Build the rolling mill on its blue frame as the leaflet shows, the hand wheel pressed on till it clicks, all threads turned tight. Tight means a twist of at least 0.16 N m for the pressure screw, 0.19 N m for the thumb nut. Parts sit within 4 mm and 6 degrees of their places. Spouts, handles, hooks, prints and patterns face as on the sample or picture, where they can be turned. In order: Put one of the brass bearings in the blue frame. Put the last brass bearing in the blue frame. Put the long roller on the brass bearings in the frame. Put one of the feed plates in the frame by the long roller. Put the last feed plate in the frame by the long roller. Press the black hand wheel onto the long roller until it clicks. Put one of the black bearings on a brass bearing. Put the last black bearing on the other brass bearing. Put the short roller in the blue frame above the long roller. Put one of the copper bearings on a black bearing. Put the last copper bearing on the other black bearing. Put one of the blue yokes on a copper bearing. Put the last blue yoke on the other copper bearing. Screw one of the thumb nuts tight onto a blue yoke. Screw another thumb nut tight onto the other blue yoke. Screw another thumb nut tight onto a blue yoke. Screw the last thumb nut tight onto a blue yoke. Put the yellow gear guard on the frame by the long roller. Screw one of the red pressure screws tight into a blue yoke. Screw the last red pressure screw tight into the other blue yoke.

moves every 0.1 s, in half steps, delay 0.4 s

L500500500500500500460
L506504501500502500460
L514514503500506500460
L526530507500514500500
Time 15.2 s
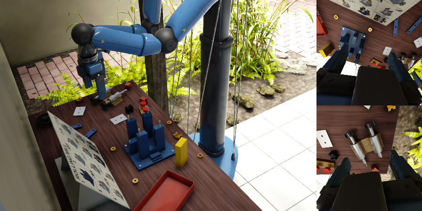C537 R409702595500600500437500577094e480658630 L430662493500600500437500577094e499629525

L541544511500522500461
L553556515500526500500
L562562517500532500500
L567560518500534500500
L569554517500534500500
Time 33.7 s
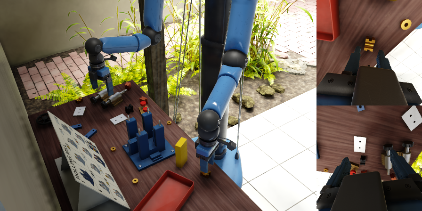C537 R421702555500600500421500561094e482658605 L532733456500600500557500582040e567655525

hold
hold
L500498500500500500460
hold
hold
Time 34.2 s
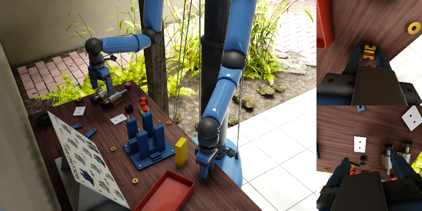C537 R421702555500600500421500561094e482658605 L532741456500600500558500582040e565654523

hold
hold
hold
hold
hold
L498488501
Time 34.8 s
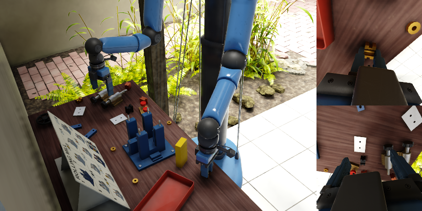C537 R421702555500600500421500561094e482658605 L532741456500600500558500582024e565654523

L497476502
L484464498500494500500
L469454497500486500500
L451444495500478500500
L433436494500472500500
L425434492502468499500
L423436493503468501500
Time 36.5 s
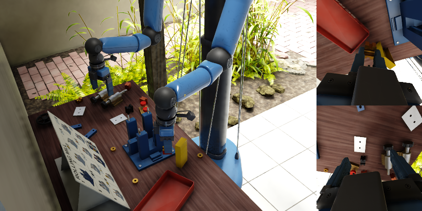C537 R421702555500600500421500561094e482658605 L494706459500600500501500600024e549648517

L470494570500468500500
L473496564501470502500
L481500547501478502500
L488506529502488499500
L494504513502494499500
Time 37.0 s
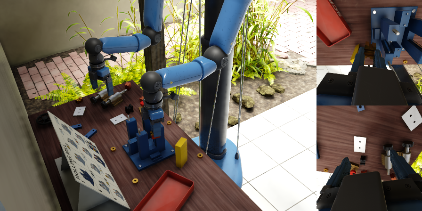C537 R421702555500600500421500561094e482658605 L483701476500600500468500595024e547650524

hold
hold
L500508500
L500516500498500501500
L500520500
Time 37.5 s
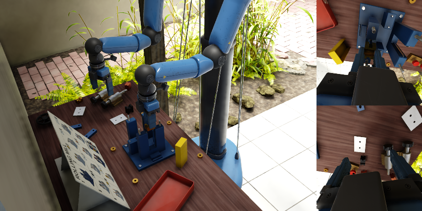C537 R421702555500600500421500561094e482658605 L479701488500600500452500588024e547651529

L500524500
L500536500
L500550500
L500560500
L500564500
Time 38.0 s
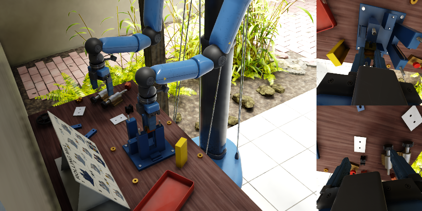C537 R421702555500600500421500561094e482658605 L479705488500600500452500587024e547651529

L500560500
L500552500
L500538500
L500524500
L500510500
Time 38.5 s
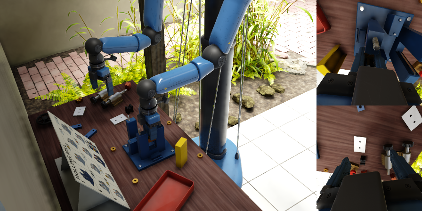C537 R421702555500600500421500561094e482658605 L478719488500600500452500587024e546651529

L500502500
hold
hold
L500502500500500500510
L501502502500500500506
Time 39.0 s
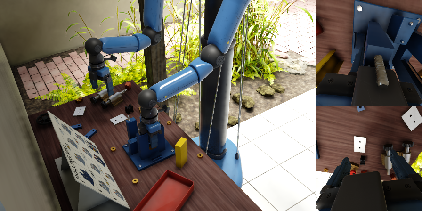C537 R421702555500600500421500561094e482658605 L478728488500600500452500588024e545650528

hold
hold
hold
hold
hold
hold
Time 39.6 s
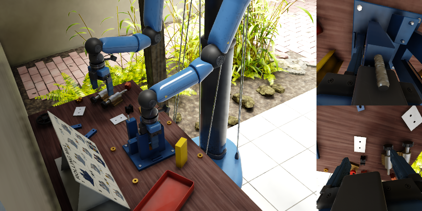C537 R421702555500600500421500561094e482658605 L479729488500600500452500588034e545650528

R491504508500500500460 L500486500
R481510518500500500460 L500472500
R466518532500502500460 L500450500
R452526547 L500432500
R440534557500502500500 L500424500
R432538564500504500460 L501426502500500500500
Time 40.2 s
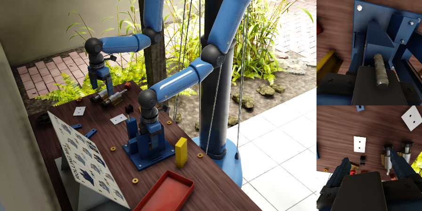C537 R421703555500600500421500561094e482658605 L478727488500600500452500588030e545650528

R429538567501504502472 L503440498
R429538567 L507458493500496500500
R430538564501502502500 L523474480500486500500
R430538564501504502500 L542484465502476499500
R429538567501504502500 L553492453502470499500
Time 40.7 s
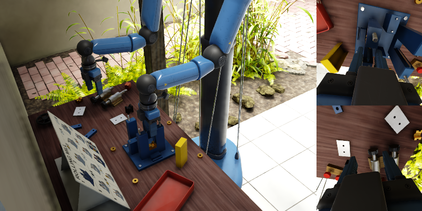C537 R407710569501600500422501563054e477657605 L479710488499600500452500588030e547651529

R432538564 L558496449500466500500
R438538558500502500500 L560498450500464500500
R447536547 L560500450500464500500
R463530532501502502500 L564500455499464498500
R481522518 L567500460499464498500
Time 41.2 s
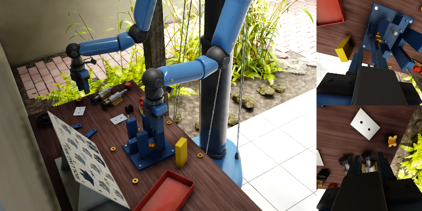C537 R387721587501600500424501565040e464654606 L486703480499600500438500579030e551652528

R493510507 L569500463500464500500
R501502502 L571500469500466500500
L573500475500466500500
L575498479500464500500
L575498483499464498500
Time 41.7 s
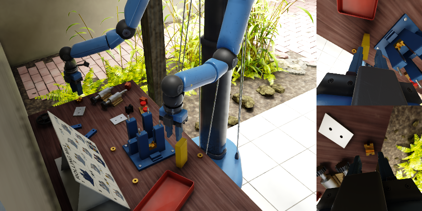C537 R375731598501600500425501566040e451648608 L503703467500600500415500553030e558654526

L577500485499466498500
L574500489500466500500
L570500489500468500500
L554500490502476499500
L534498494502486499500
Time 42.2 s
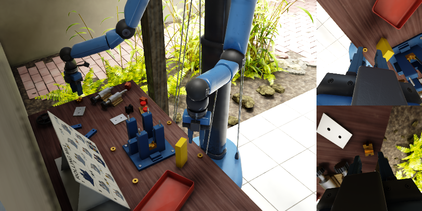C537 R376731598500600500425500566040e451648608 L524702460499600500402499522030e566656528

L515498497499494498500
hold
hold
L500500500
hold
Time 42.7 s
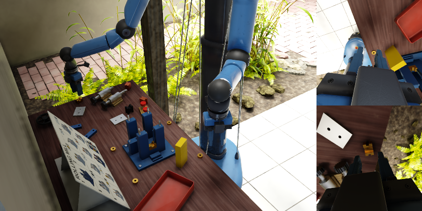C537 R376731598500600500425500566040e451648608 L540702458499600500400499497030e571657530

hold
hold
hold
R500508500
R502520499
R501532497498502501500
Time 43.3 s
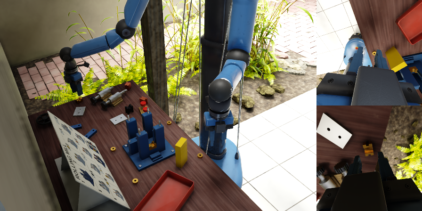C537 R376731598500600500425500566040e451648608 L540702457500600500400500496030e571657530

R499538498
R500532500
R502522499
R500512500
hold
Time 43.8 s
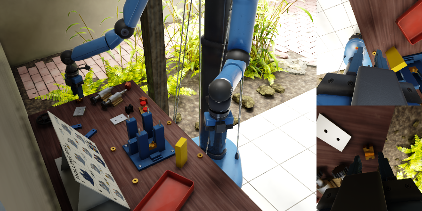C537 R376736598500600500426500567040e450648608 L540702457500600500400500496030e571657530

hold
R502498499500500500460
hold
hold
hold
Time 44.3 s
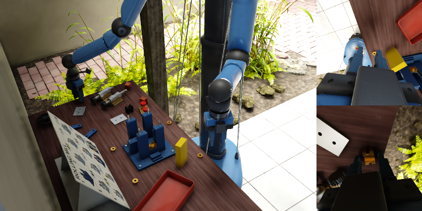C537 R375741598500600499426500567040e446646607 L540702457500600500400500496030e571657530

hold
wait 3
R500488500
R502472499
R509452492
R521436481500502500500
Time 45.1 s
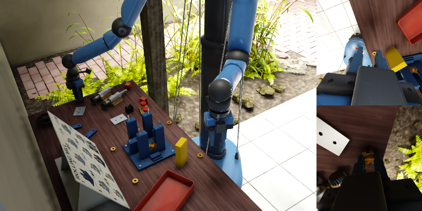C537 R376741598500600500426500567024e447646607 L540702457500600500400500496030e571657530

R542436462500504500500
R560446446500506500500
R569460434500508500500
R571470431499508498500
R573476429499508498500
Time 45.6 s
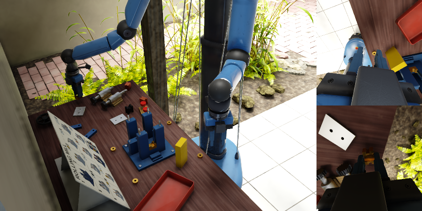C537 R378731596500600500426500567024e454650608 L540702457500600500400500496030e571657530

R575480428499508498500
R575480428500508500500
R575478428500508500500
R575478428499508498500
R573478429499508498500
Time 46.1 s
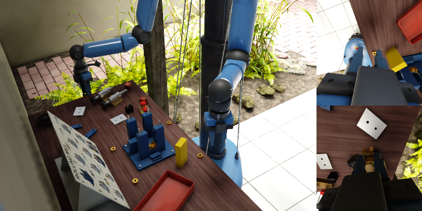C537 R396720578499600500431500572024e471656606 L540702457500600500400500496030e571657530

R573478429499506498500
R575480428499506498500
R575478428499508498500
R574478427500508500500
R574478427500508500500
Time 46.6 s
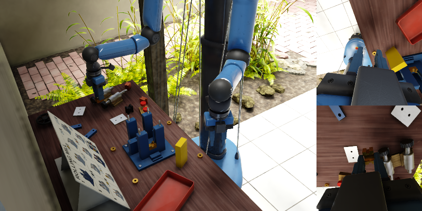C537 R416714559499600500437499577024e481657605 L540702457500600500400500496030e571657530

R574478427499508498500
R575478428499508498500
R575478428499508498500
R575478428499508498500
R572478428499508498500
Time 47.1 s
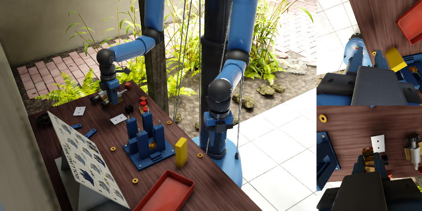C537 R436708539499600500442499582024e484658603 L540702457500600500400500496030e571657530

R566482434500506500500
R557488445500506500500
R541496461
R525500476497502499500
R511502491
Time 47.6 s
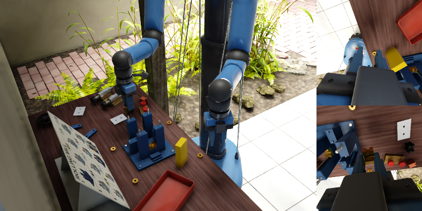C537 R456703519500600500449500586024e485656593 L540702457500600500400500496030e571657530

R503500498
hold
R500498500
R500500500
R498506501
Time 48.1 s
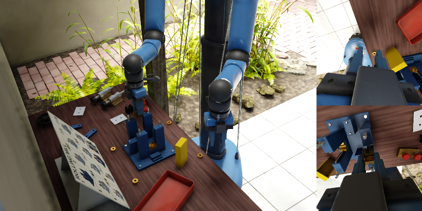C537 R466702510500600500451500587024e486654587 L540702457500600500400500496030e571657530

R498514501503500501500
R498520501
R498526501500500500500
R498538501
R500548500
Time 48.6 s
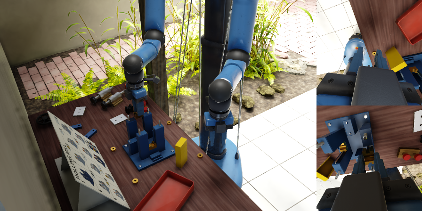C537 R466703510500600500451500587024e486654587 L540702457500600500400500496030e571657530

R500558500
R500562500
R500558500
R500550500
R500538500
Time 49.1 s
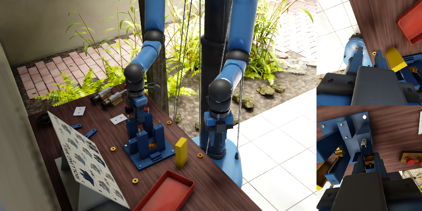C537 R466713510500600500451499587024e486654587 L540702457500600500400500496030e571657530

R500524500
R501510502
hold
hold
R499502503500500500510
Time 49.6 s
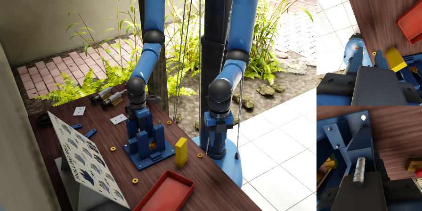C537 R466727510500600500451499587024e486654586 L540702457500600500400500496030e571657530

R499502503500500500506
hold
R500502500
hold
hold
R500498500
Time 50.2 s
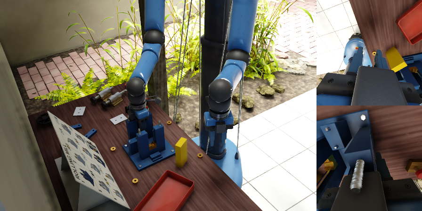C537 R466728510500600500451500587034e486654586 L540702457500600500400500496030e571657530

hold
hold
hold
hold
R500488500
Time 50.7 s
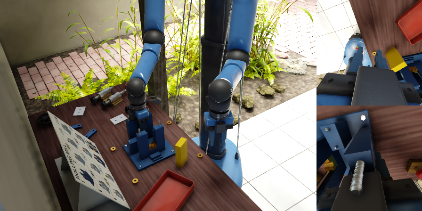C537 R466728510499600500451500587030e486654586 L540702457500600500400500496030e571657530

R500470500
R500448500
R501432502
R502420499
R500420500500500500525
R497432507
R491450518502498499500
